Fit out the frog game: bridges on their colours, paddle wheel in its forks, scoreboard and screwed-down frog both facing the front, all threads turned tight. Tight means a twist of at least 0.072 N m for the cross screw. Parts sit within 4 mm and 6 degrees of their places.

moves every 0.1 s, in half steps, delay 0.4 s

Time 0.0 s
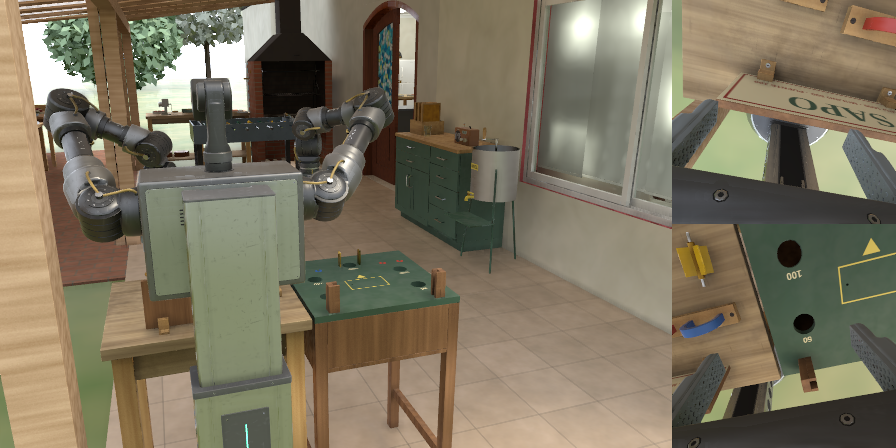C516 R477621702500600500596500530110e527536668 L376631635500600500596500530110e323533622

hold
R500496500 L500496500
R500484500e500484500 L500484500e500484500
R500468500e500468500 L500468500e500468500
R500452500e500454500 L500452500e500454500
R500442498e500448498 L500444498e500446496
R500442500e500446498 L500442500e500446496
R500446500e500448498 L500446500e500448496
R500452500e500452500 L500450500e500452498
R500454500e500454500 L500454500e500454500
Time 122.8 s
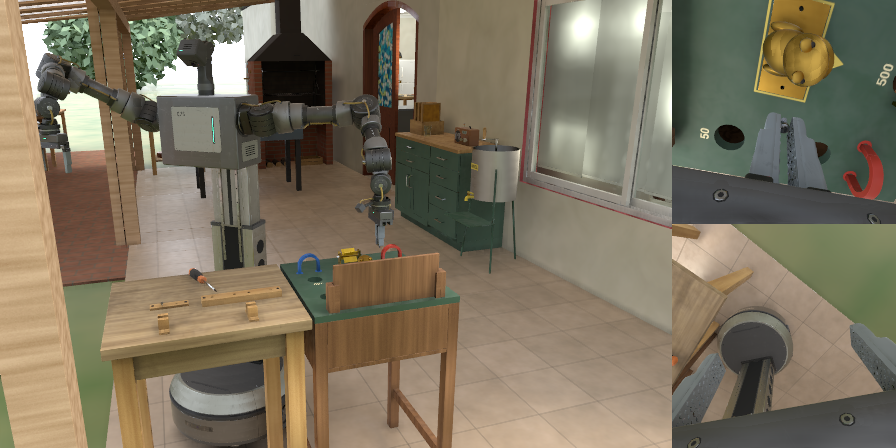C516 R254592733500600500408500538110e237507790 L536658715499600500470500595008e526547761

L500566500
L498540500
L500516500
hold
L500500502
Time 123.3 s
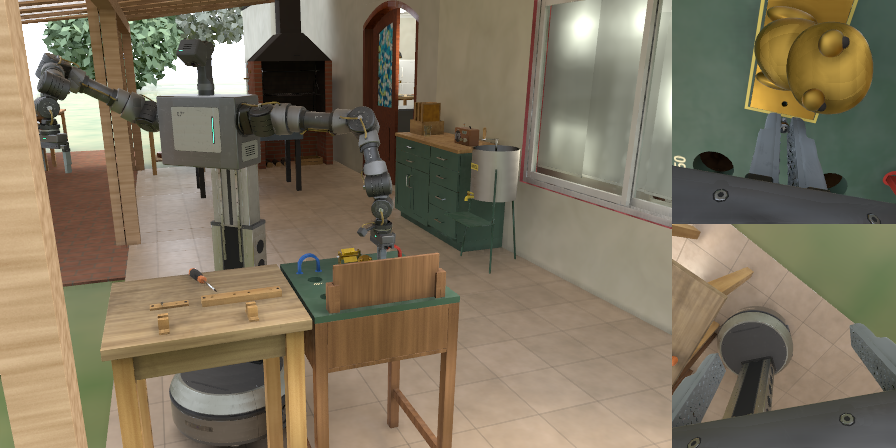C516 R254592733500600500408500538110e237507790 L537679715499600500470500595008e523555747

hold
hold
hold
L500502500
L500504500
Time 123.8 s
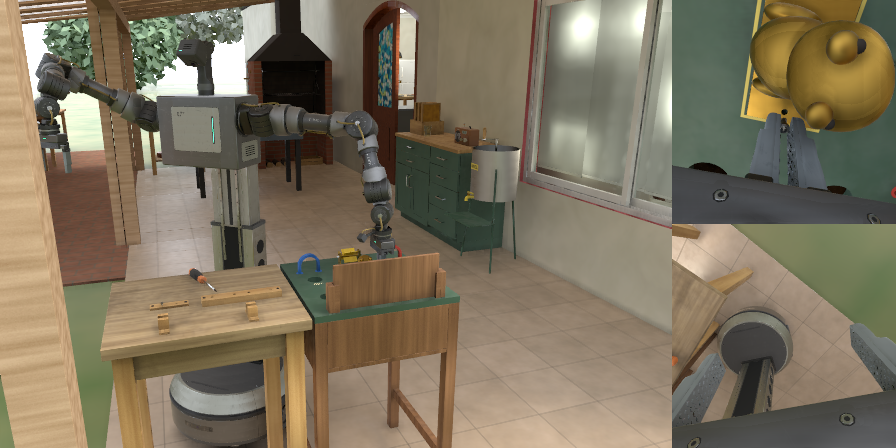C516 R254592733500600500408500538110e237507790 L537682715499600500470500595008e521557742

L500508500
L500512500
L500514500
L500512500
L500512500
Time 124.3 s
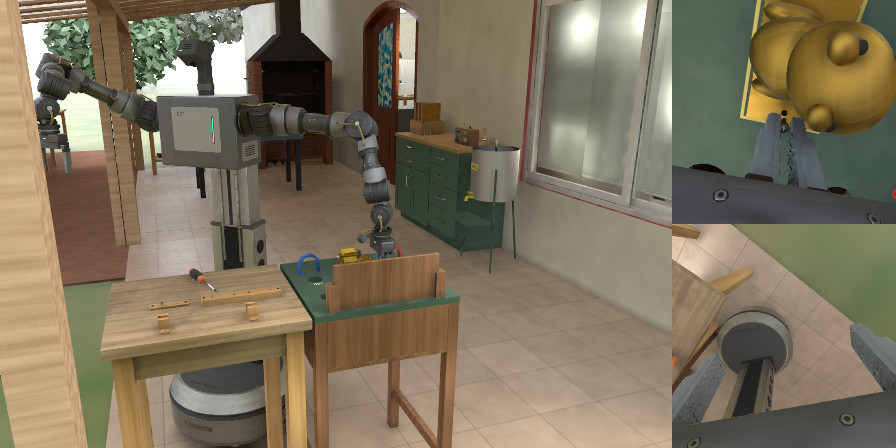C516 R254592733500600500408500538110e237507790 L537683715499600500470500595008e521558742

L500512500
L500512500
L500512500
L500514500
L500512500
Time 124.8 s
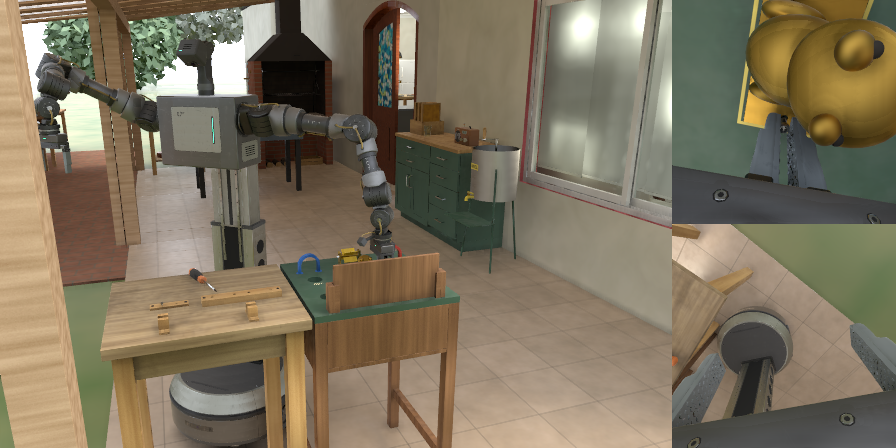C516 R254592733500600500408500538110e237507790 L537686715499600500470500595008e520560739

hold
L500500500
hold
hold
hold
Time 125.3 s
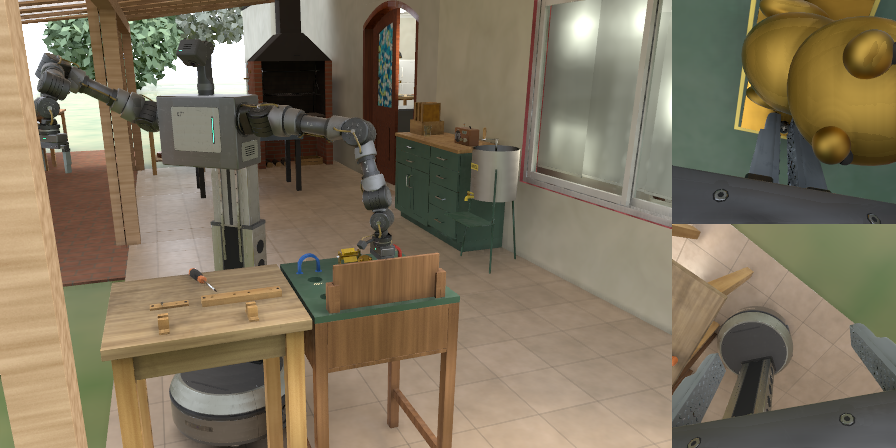C516 R254592733500600500408500538110e237507790 L537688715499600500470500595008e518562736

hold
hold
L500500500500500500506
hold
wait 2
L500490500
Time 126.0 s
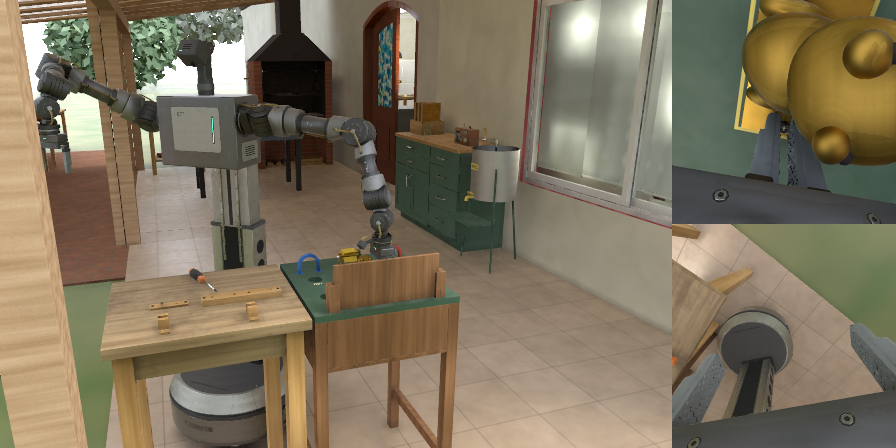C516 R254592733500600500408500538110e237507790 L537688715499600500470500595008e518562736

L500460500
Re500500500 L498430500e525452556
L496406500
L492398501
L484396495
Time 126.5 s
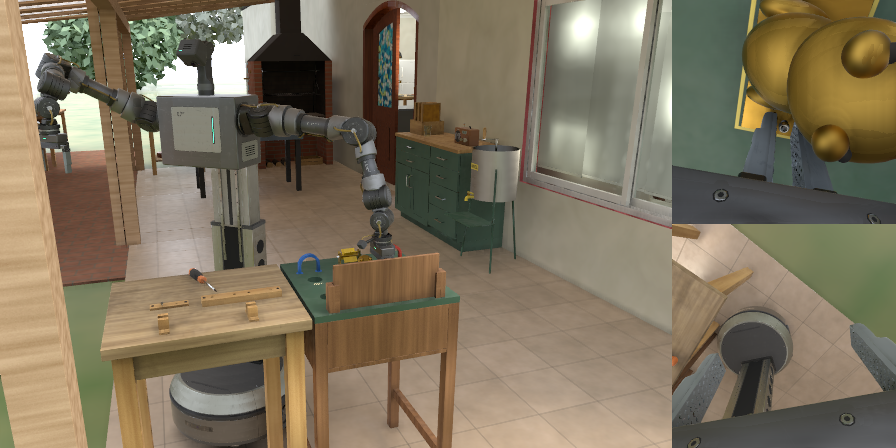C516 R254592732500600500408500538110e237507790 L537687714499600500470500595014e519561737

L473400492
L463404487
L448412484502500500510
L428422480
L416434477500510502500
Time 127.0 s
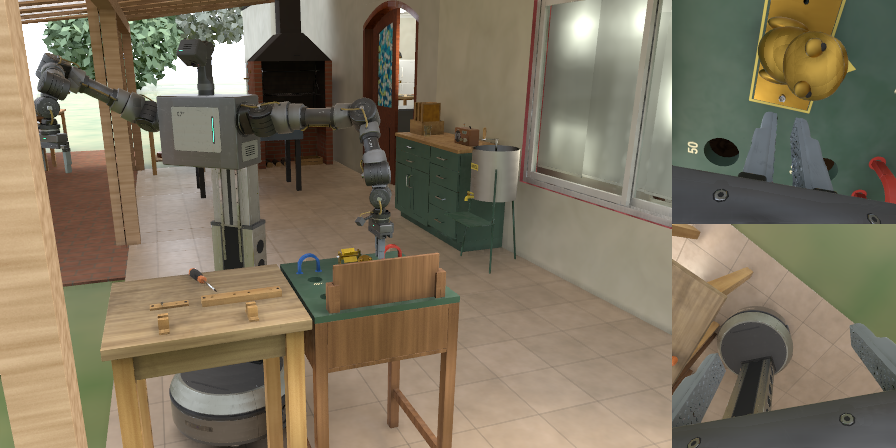C516 R254592733500600500408500538110e237507790 L535665714500600500470500595014e524549752

L414452477500540502500e500502498
L416472475500570502500
L411486474500590500500
L403496472502592500500
L391504471502588500500
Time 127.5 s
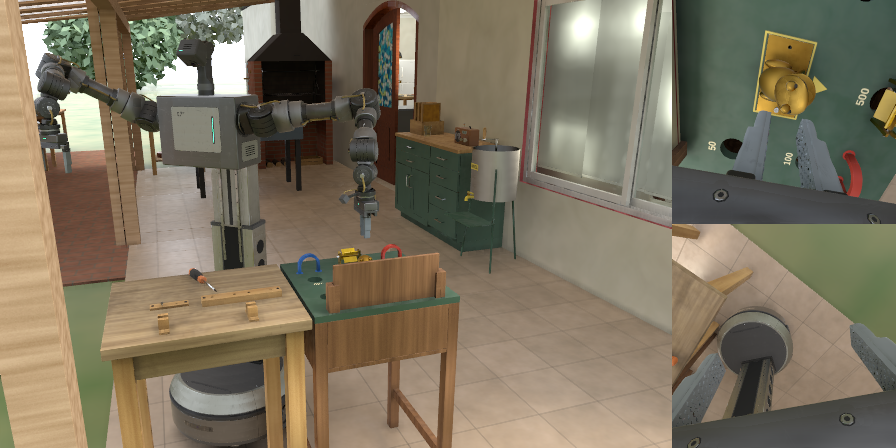C516 R254592733500600500408500538110e237507790 L521646710500600500474500597024e525541760

L381512468500580500500
L377516467500574500500
L377518467500568500500
L377518467500568502500
L379520466500566502500
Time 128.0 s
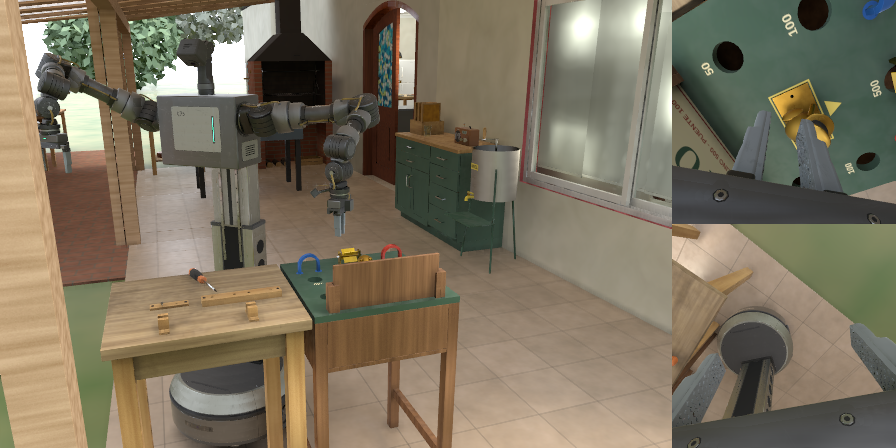C516 R254592733500600500408500538110e237507790 L498643703500600500543500590024e524544752

L379520466500566500500
L377520467500568500500
L375518467500568500500e419544399
L377518467500566500500e411520399
L377518467500566500500e401504400
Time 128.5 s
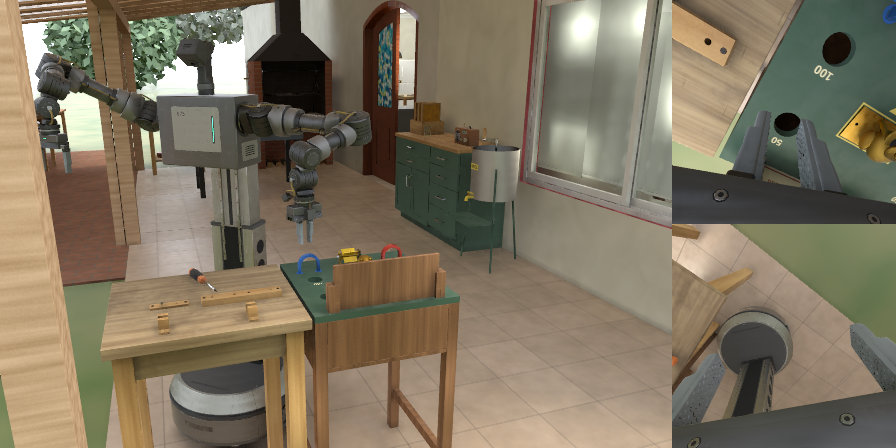C516 R254592733500600500408500538110e237507790 L469648695500600500585500553024e516557731

L379518466500566500500e394496407
L377518467500568500500e386484412
L377518467498568500500e381478420
L377518467498568500500e380486432
L381518466500566500500
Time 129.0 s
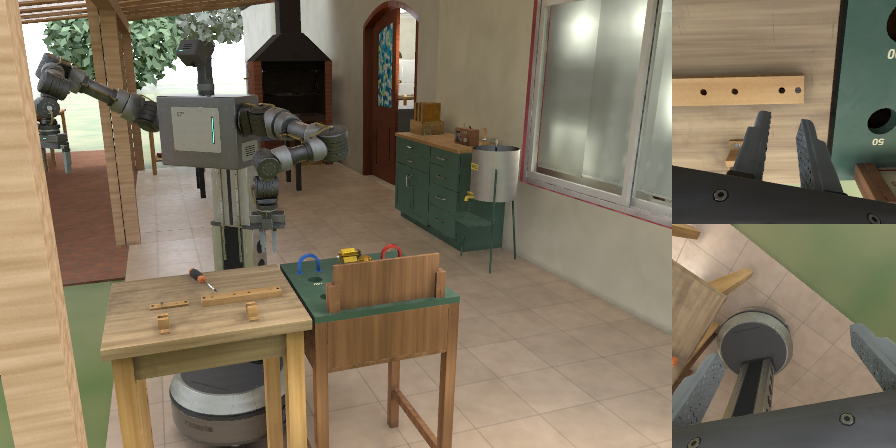C516 R254592733500600500408500538110e237507790 L440652687500600500600500500024e496566706

L379518466500568500500
L377518467500568500500
L377518467500568502500
L377518467500566502500
L379520468498566500500
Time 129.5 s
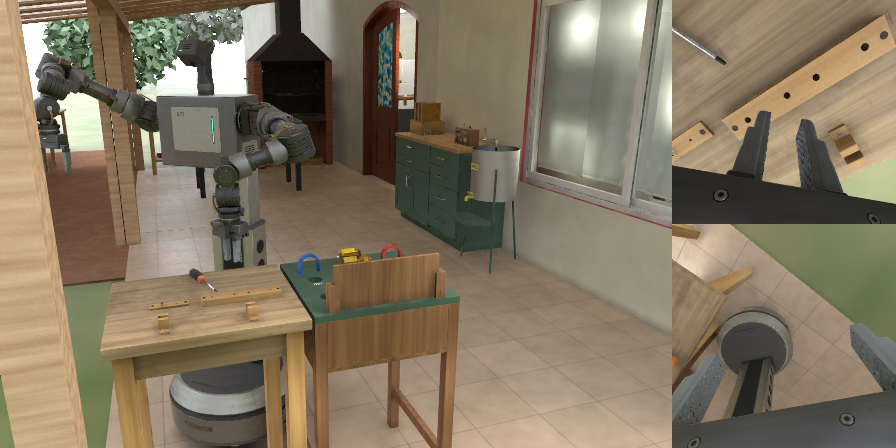C516 R254592733500600500408500538110e237507790 L411657678501600500585500447024e468563688

L383518470498570500500
L391518471498576500500
L401522472500578502500
L412538476500568500500
L424552479500556500500
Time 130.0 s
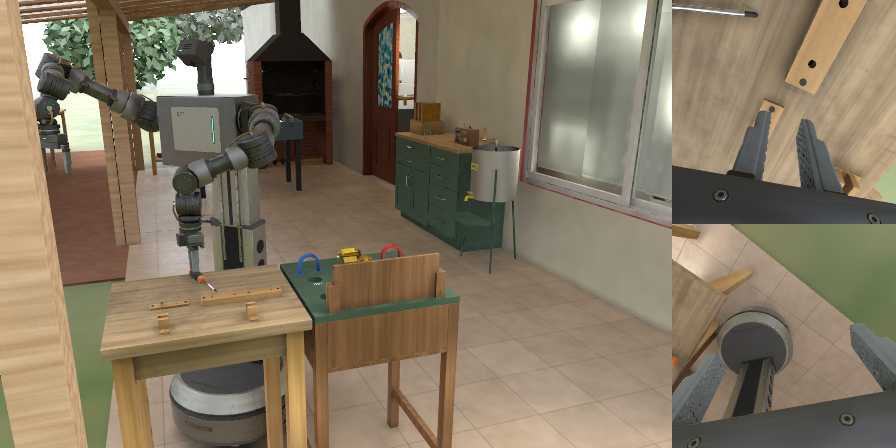C516 R254592733500600500408500538110e237507790 L382661670501600500544500410024e438566681

L446562485498544500500
L469558491498534502500
L490538497498520502500
hold
hold
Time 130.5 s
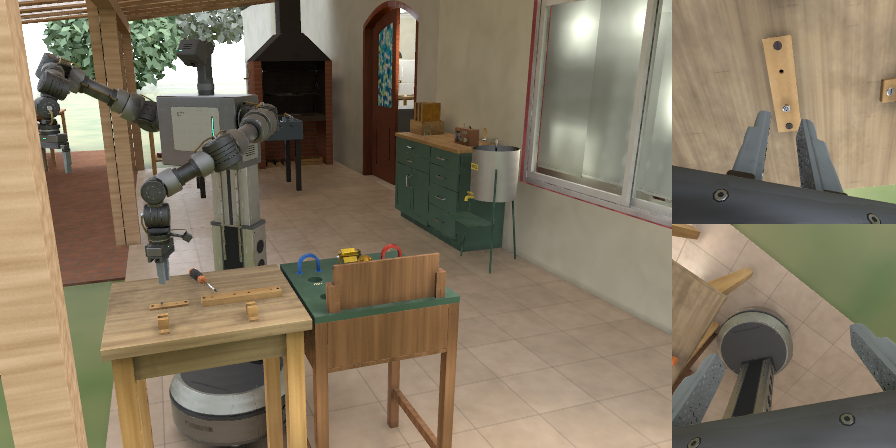C516 R254592733500600500408500538110e237507790 L360670664500600500490500400024e410569684

hold
L502524500
L504546500502500498500
L504560502
L502550500
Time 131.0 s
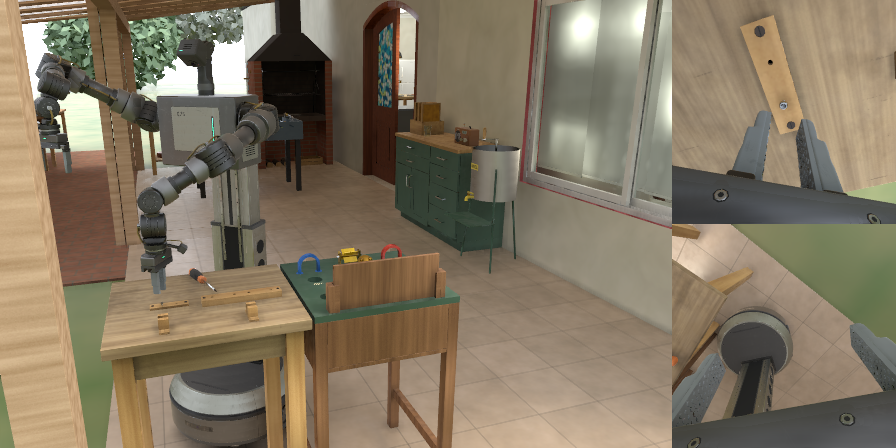C516 R254592733500600500408500538110e237507790 L357676663499600499478499402024e404574687

L502532502
hold
L500502500
L500500500500500500482
hold
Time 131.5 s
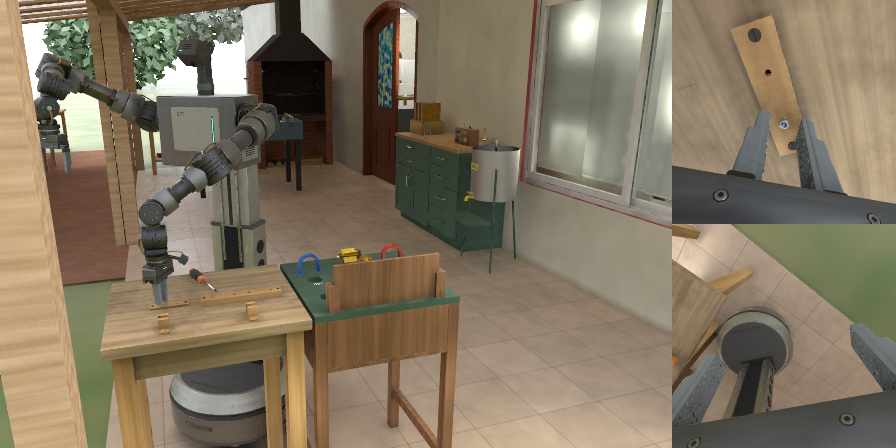C516 R254592732500600500408500538110e237507790 L358686663501600500478501402024e401581690

hold
hold
hold
hold
L500474500
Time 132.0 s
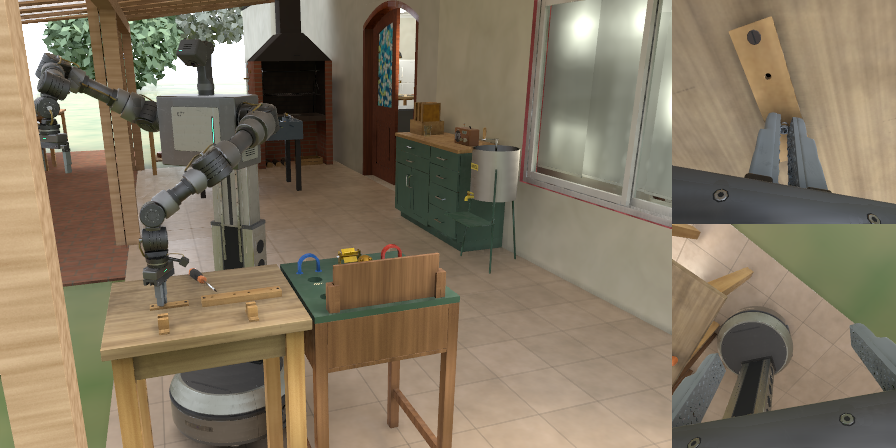C516 R254592733500600500408500538110e237507790 L358687664500600500478500402008e400582691

L502448500
L516436503500498500500
L537446509500496500500
L570468518500492500500
L597488526500490500500
L615500532500490500500
L617502532502490500500
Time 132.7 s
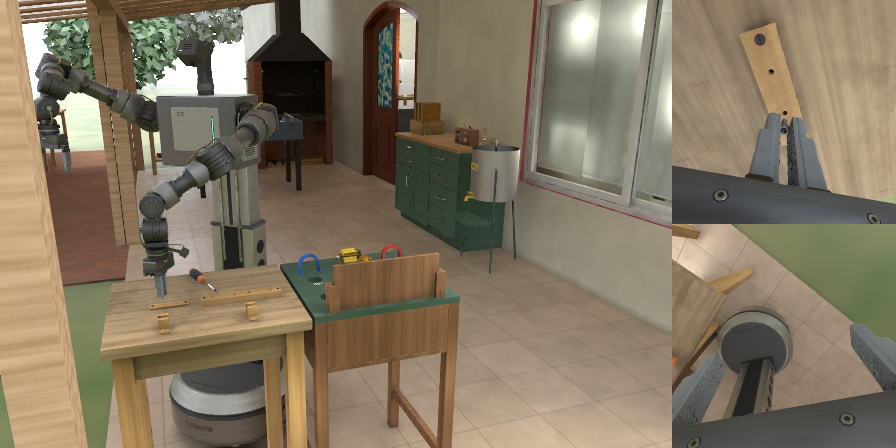C516 R254592733500600500408500538110e237507790 L360678664500600500479500402008e404576688

L619500532502488500500
L617502534502488500500
L619502534500488500500
L619502532500490500500
L619500532500490500500
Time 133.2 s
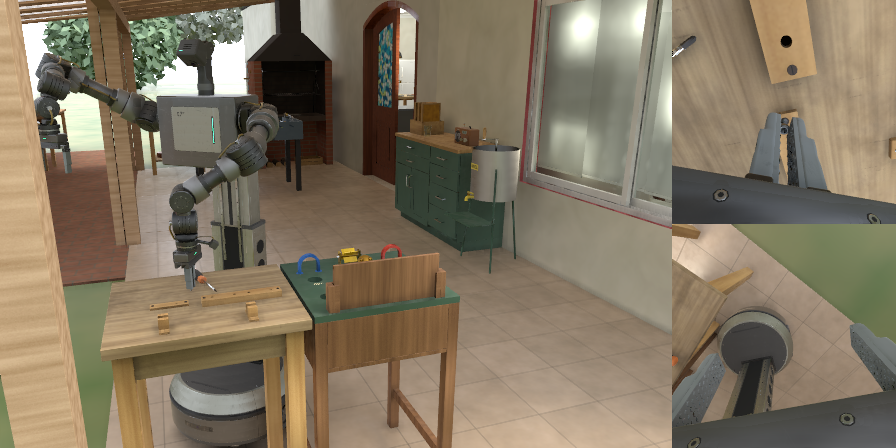C516 R254592732500600500408500538110e237507790 L383676670500600500486500401008e429572682

L617502532502490500500
L617502532502488500500
L617502532500488500500
L617500532500488500500
L619500532500490500500
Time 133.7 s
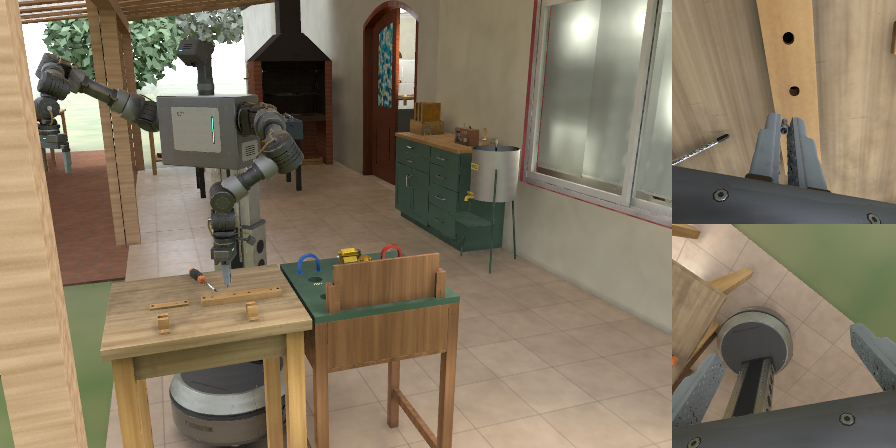C516 R254592733500600500408500538110e237507790 L411676678500600500495500400008e458571685

L617500532502490500500
L617502532502488498500
L619502532500488498500e586480569
L617500532500488500500e581480573
L617500532500490500500e577480578
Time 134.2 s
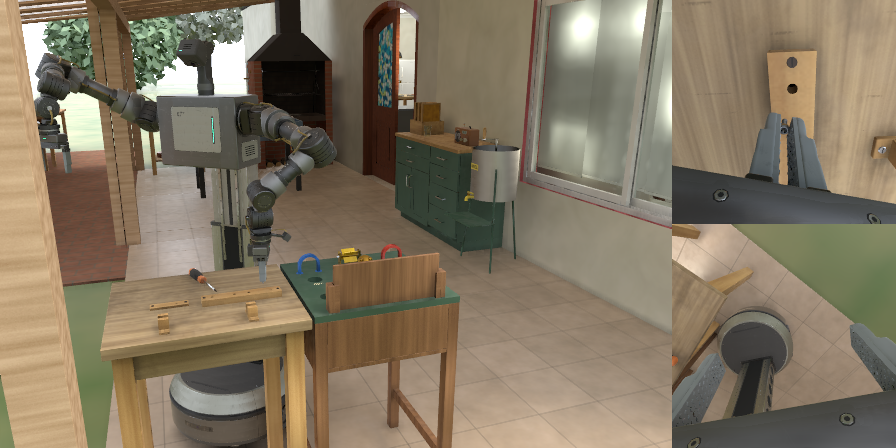C516 R254592733500600500408500538110e237507790 L439676686500600500505500400008e484568697

L617500532500490500500e569480578
L617502532500490500500
L617502532500488500500
L619502532500488500500
L619500532500488500500
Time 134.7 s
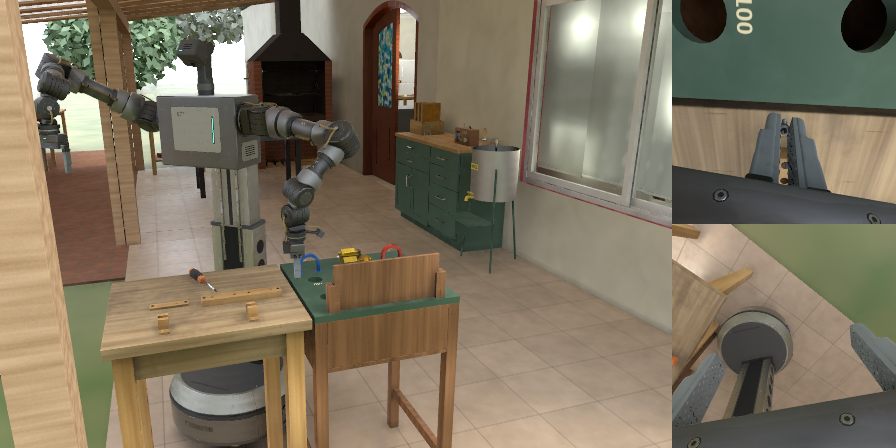C516 R254592733500600500408500538110e237507790 L467676694500600501514500401008e504564714

L617504530500486500500
L611512530500486498500
L588524524500490498500
L562534517500494498500
L531526507
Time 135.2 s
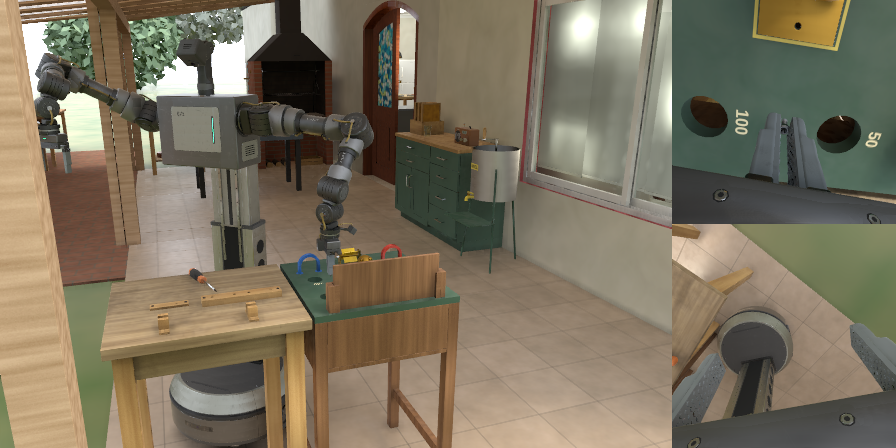C516 R254592733500600500408500538110e237507790 L496677702500600501523501403008e517559732

hold
L502502500
hold
hold
L500500500500500502500
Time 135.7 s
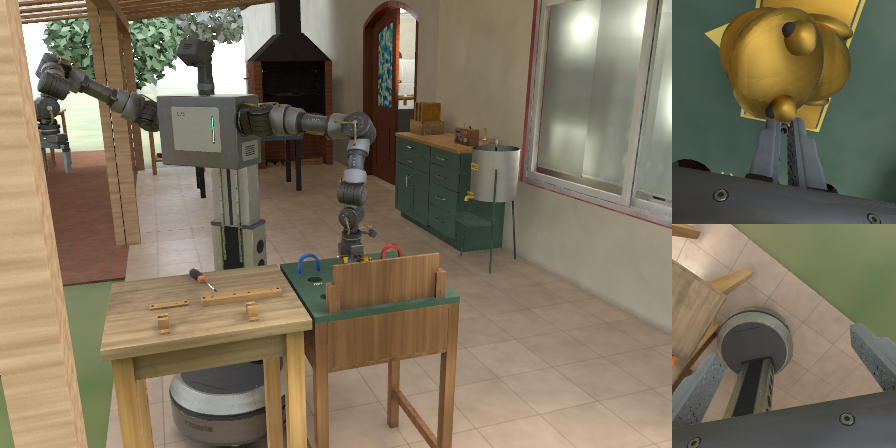C516 R254592733500600500408500538110e237507790 L512682706501600501529501404008e519559737

L498502502502500504500
L498506502504498504500
L498510502
L498510500
L498512500
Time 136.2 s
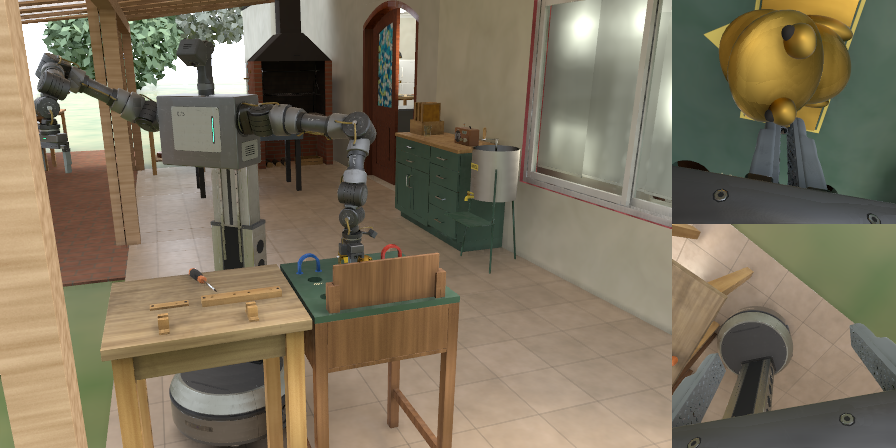C516 R254592733500600500408500538110e237507790 L512682706500600501529501404008e519559737

L500512500
L500512502
L500508502
L500506500
hold
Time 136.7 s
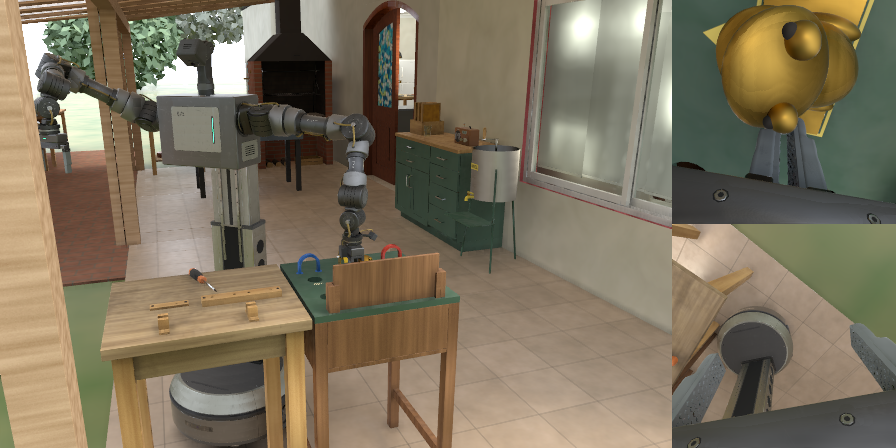C516 R254592733500600500408500538110e237507790 L511685706499600502530503405008e518560735

L500502498
L500502498
hold
L502504500
L502508500
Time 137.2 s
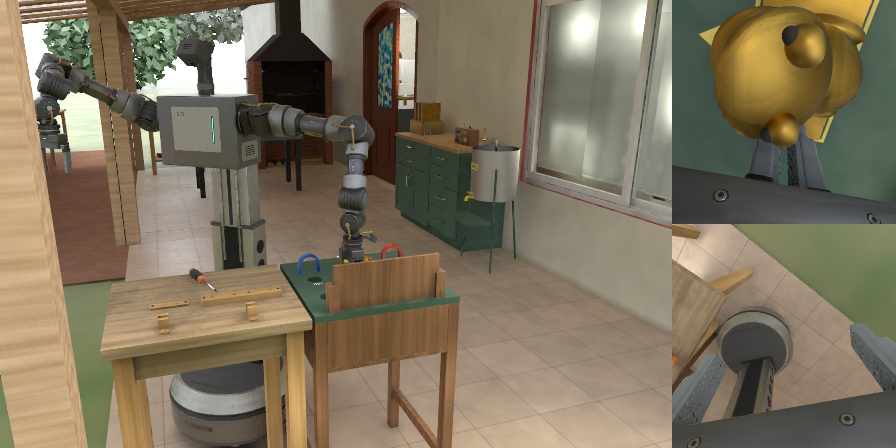C516 R254592733500600500408500538110e237507790 L511686707499600502530503405008e517561733

L500510500
L500510500
L500508500
hold
L500500500
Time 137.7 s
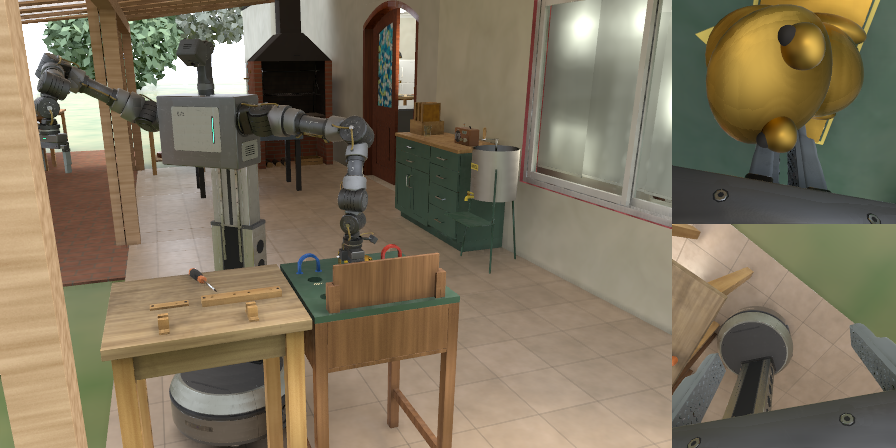C516 R254592733500600500408500538110e237507790 L512688706499600503530503405008e517562733

hold
hold
hold
hold
hold
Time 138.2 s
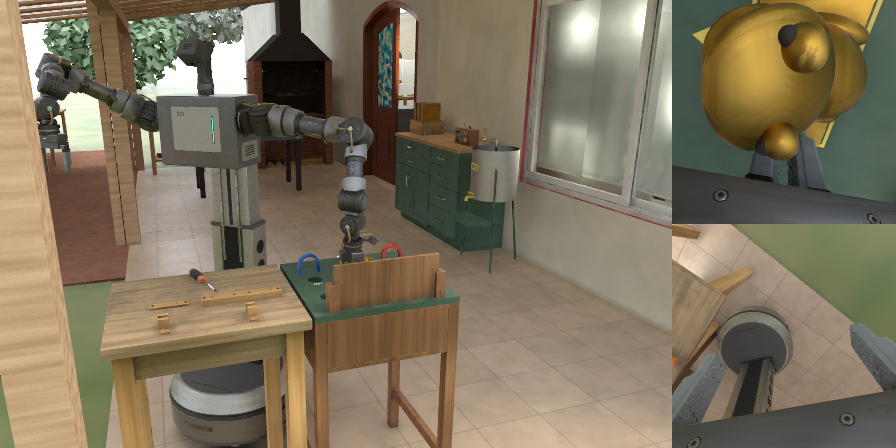C516 R254592733500600500408500538110e237507790 L512688707499600502530503405008e516562732

hold
L500500500500500500506
hold
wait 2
L500486500
L500462500
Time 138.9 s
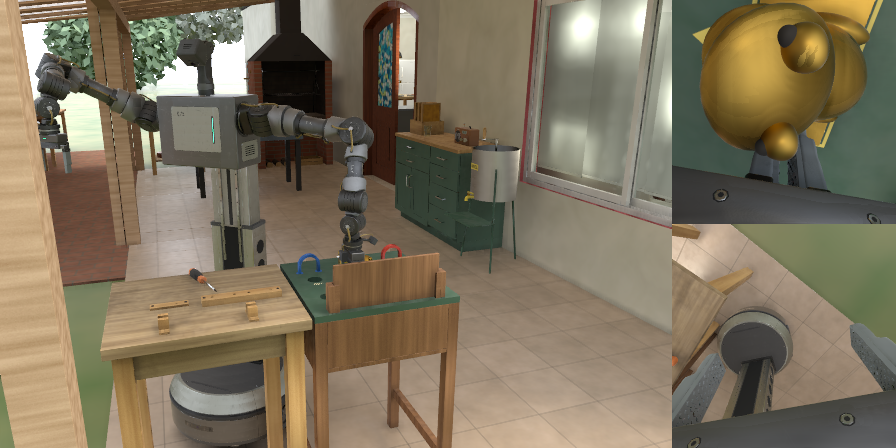C516 R254592733500600500408500538110e237507790 L512688707499600502530503405008e516562732

L500436500
L500424502
L500416502
L500416500
L500422500
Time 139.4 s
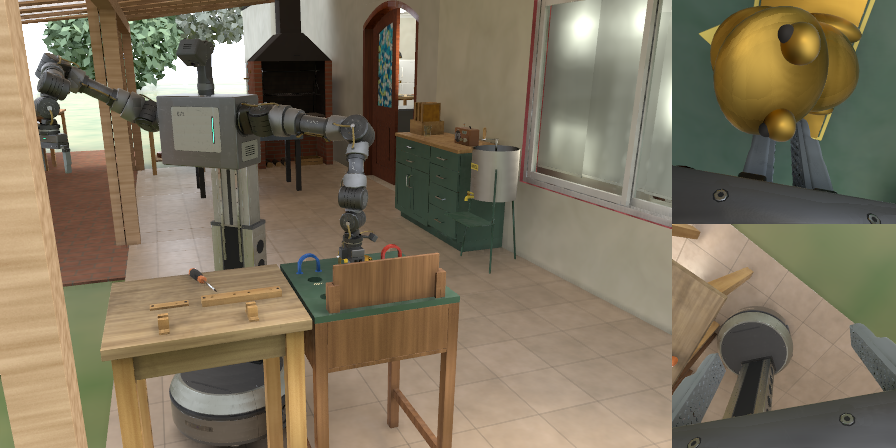C516 R254592732500600500408500538110e237507790 L512684706499600502530503405014e517561734

L500436500
L500456500
L500478500
hold
hold
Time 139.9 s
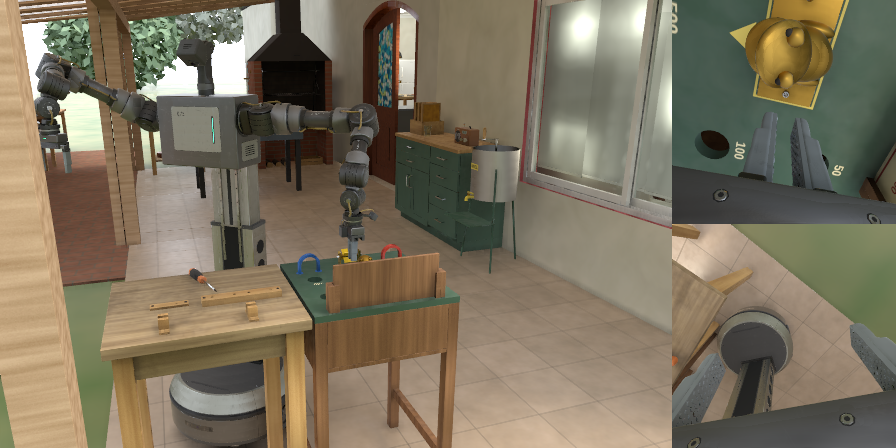C516 R254592733500600500408500538110e237507790 L512665707499600502530502405014e523553747

hold
B500500505
B500500519
B500500536
R504500498 L504502502 B500500546
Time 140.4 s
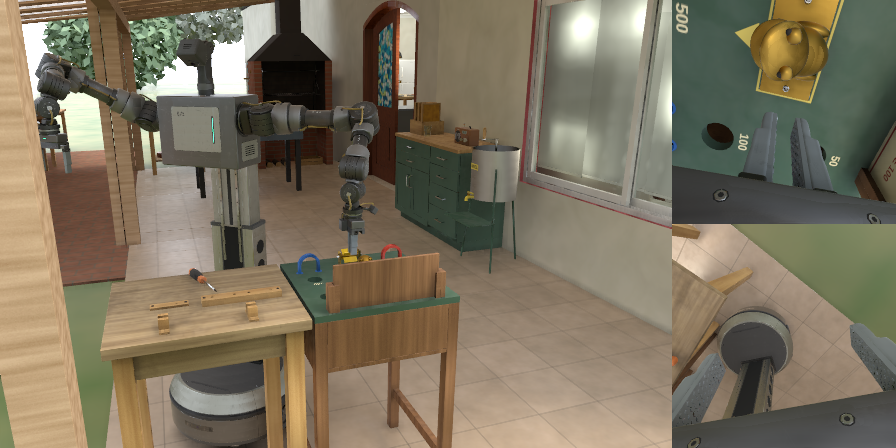C516 R254592733500600500408500538110e237507790 L512661707499600502530503405014e524552751

R506498497 B500500541
B500500527
hold
R492502503 L494496499
hold
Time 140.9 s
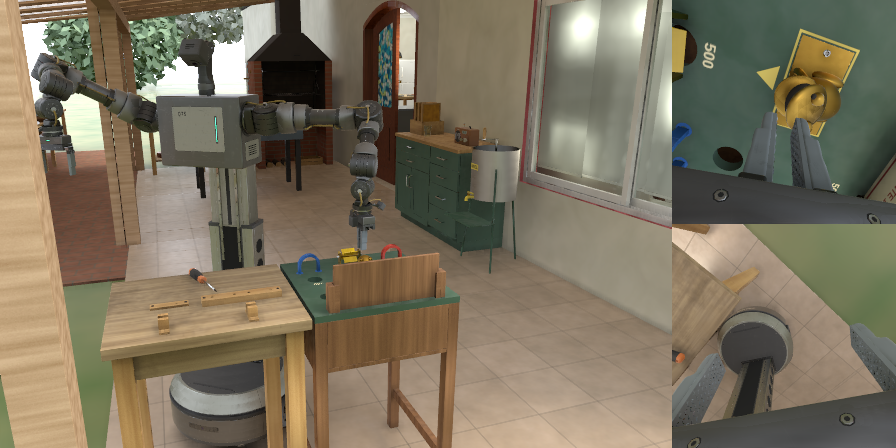C516 R264592720500600500404500529110e240507778 L522661721499600502540503408014e529552763

hold
hold
hold
hold
L498498500
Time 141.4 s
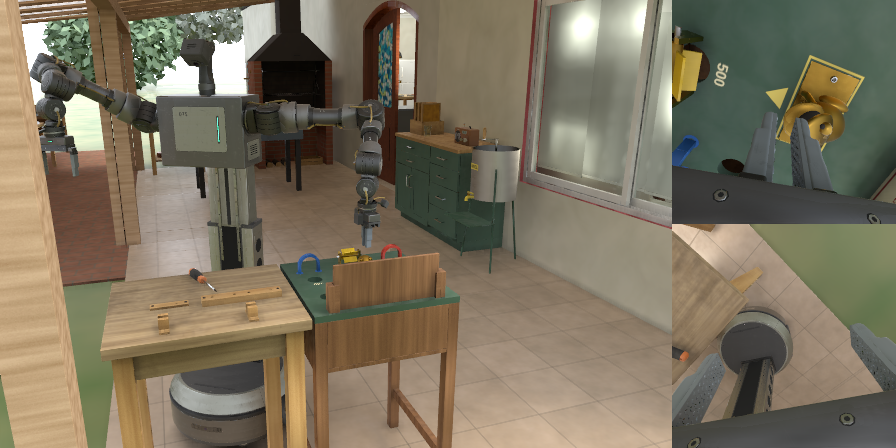C516 R266592717500600500403500526110e242507771 L525661725499600502543503410014e531552770

hold
hold
hold
R530518499500494500460
R560538501500486500460
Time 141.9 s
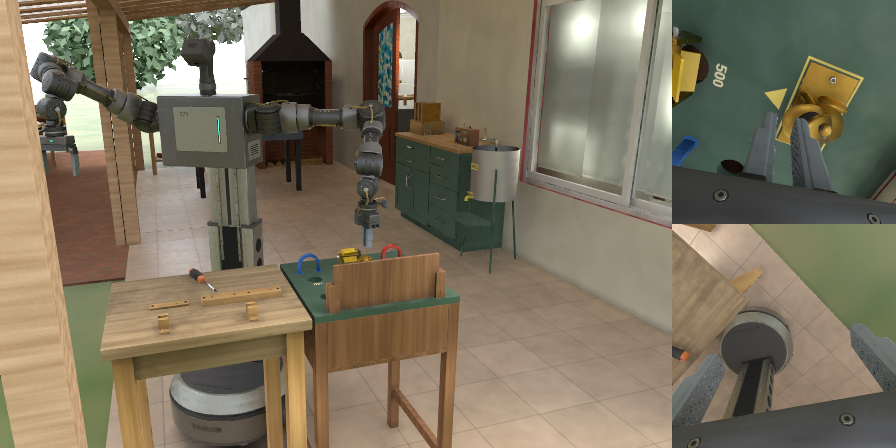C516 R266592717500600500403500526110e242507771 L525661725499600502543503410014e531552770

R586558501502480500460
R596566500502478502500
R606570499502476500460e546522426
R608570499500476500466 L496498498500498500540
R608568501500476500500 L473488492502486502540
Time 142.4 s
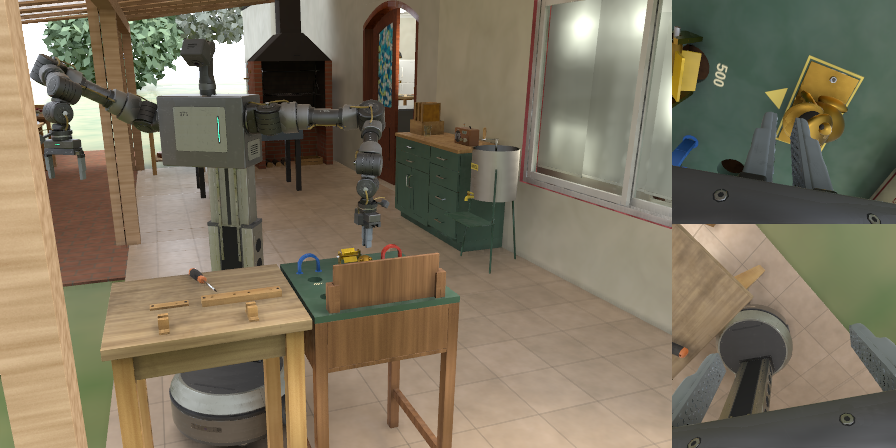C516 R273596717500600500402500520102e243508769 L525661725499600502543503410014e531552770

R606570501502476500500 L442476485502472504540
R604570499502476500500 L416464477505458506532
R604570497502476500500e582542425 L399458473507450507500
R604570499502476498500e588544430 L393454469509448507500
R606570501502476500500 L391454471511446507500
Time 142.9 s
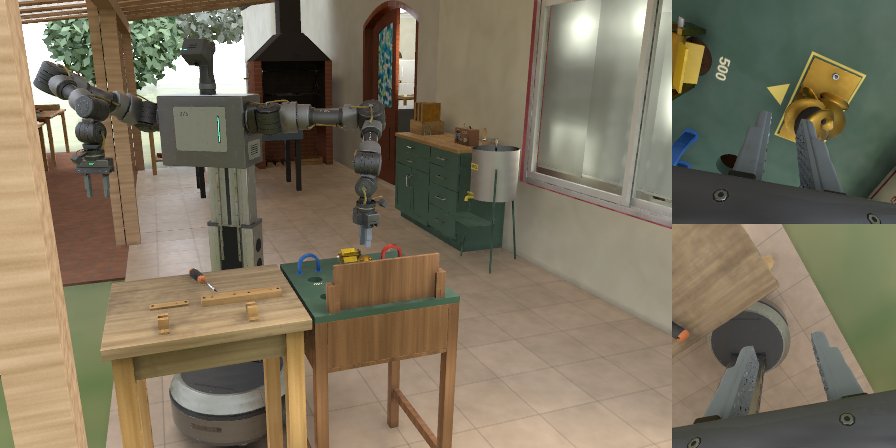C516 R298613717498600501400498501047e254514751 L522659724498600503547504412031e531552770

R606570501500476500500 L391454471510446505500
R606568499500478500500 L393454473510446505500
R604568499500478498500 L391454471510446505500
R604570499502476498500e607556463 L391452471512446505500
R606570501502474500500e608558469 L389454470514446505500
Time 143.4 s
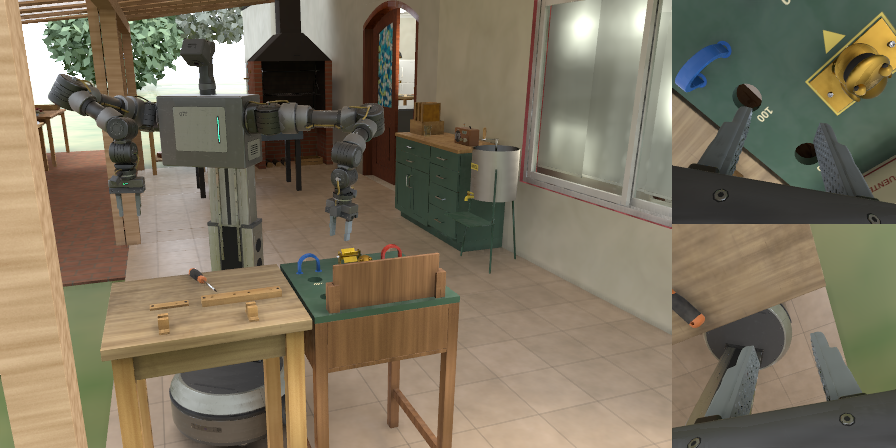C516 R323629717498600503402498481047e274525734 L498649718491599506578511438056e530553763

R606570499502476500500e606572477 L391454469514446505500
R606568499500476500500e597588486 L391454471514446505500e463496423
R604570499500476500500e588604492 L391452473516446503500
R602572501500474498500e584610501 L389450472516446503500
R595576502502472500500e587600510 L389454472518446502500e447476418
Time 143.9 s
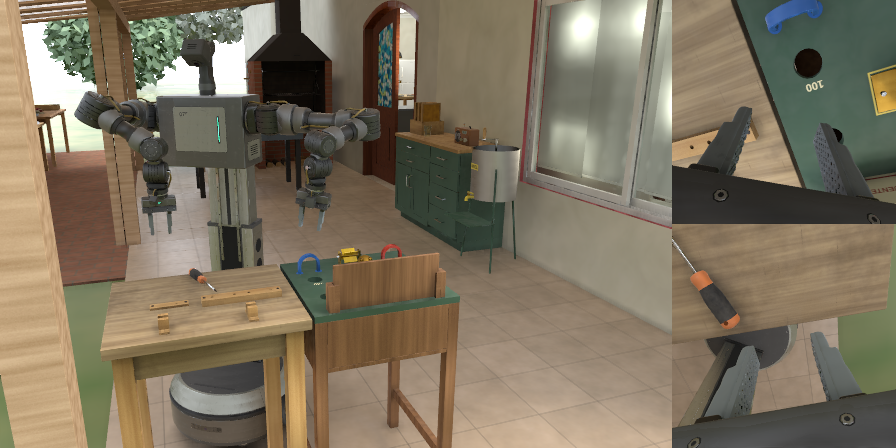C516 R348646717497600504407499462047e299539723 L473638710484598510596518479056e525555747

R572574500502478500500e572586516 L389454470518446502500e441458423
R548564498500486500500e552570516 L393454469518448502500e437452427
R522542498 L393452471520448500500e438460431
L391452473520450500500
R498502500 L389452474520448500500
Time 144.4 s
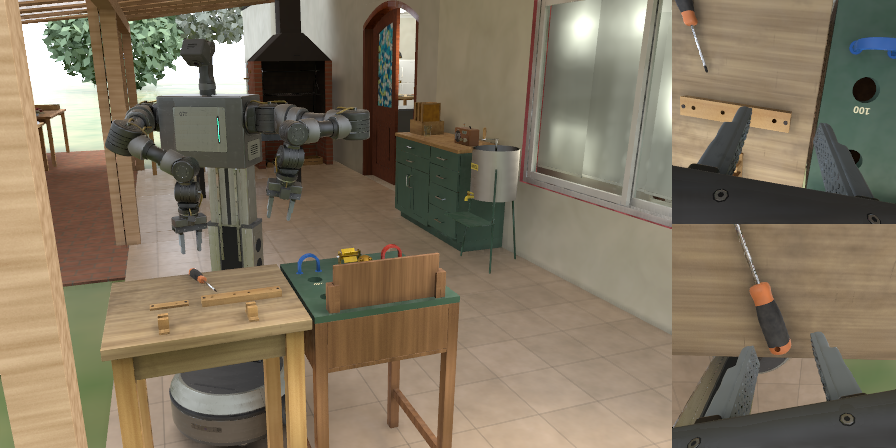C516 R372663717496600505417500444047e321562722 L447627703476596514595520524056e515553728

L391452471520450500500
R500500500500498500500 L395454471522450500500
L397454471522452500500
R500500500 L414462477520460498500
L432470484516468499500
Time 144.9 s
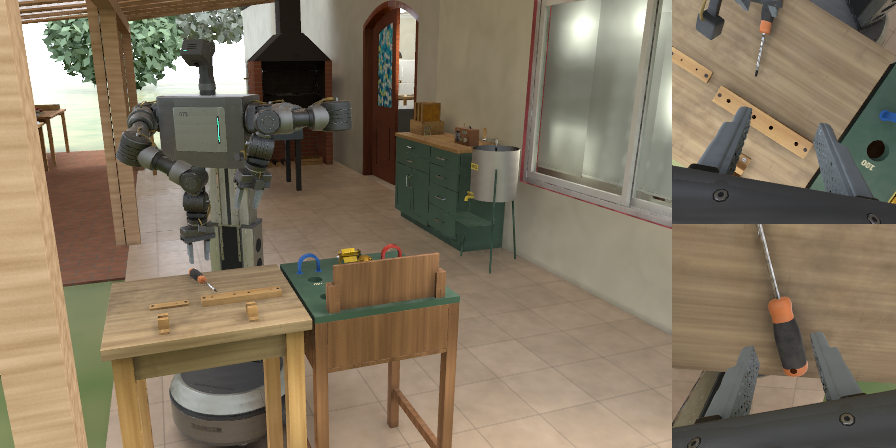C516 R377670717496600505420500441047e328571724 L421616696469594518576513564056e499545711

L463484491508482499500
L486494497
hold
hold
hold
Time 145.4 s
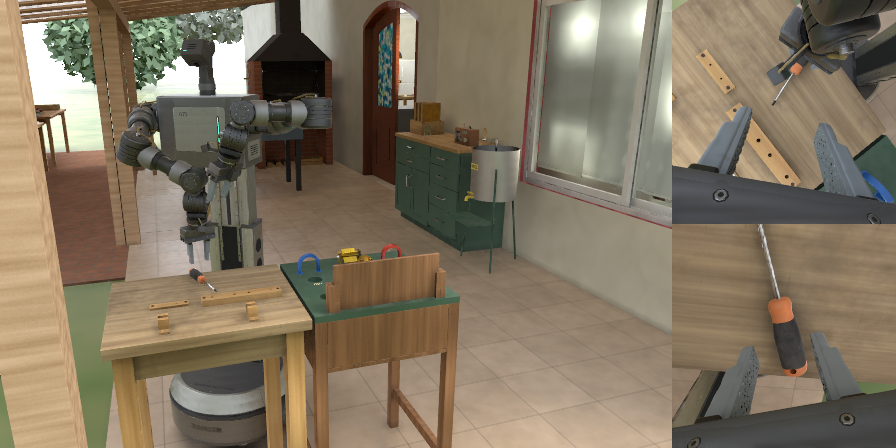C516 R377670717496600505420500440047e328571724 L400606690464591521551500586056e483541701

R503526494e507530507
R507554489e514556517
R509574491e518570523
R505572494e518564523
R502566500e512560523
